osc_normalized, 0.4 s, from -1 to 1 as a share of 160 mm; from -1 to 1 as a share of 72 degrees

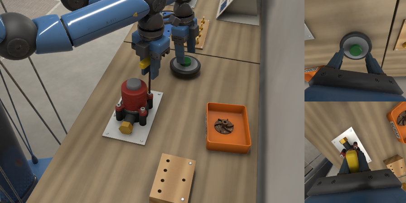R 441 183 150, 0 0 -100, 96 -27 0, 22. L 489 412 72, 15 -3 -99, 22 98 0, 66. Base. Camera 692 -474 711, -25 67 -70, 93 36 2

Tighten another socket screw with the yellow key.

[0.005, -0.002, 0.055, 0.004, 0.002, 0.010, 1.00, 0.000, 0.000, 0.000, 0.000, 0.000, 0.000, -0.40, 0.000, 0.000, 0.000]
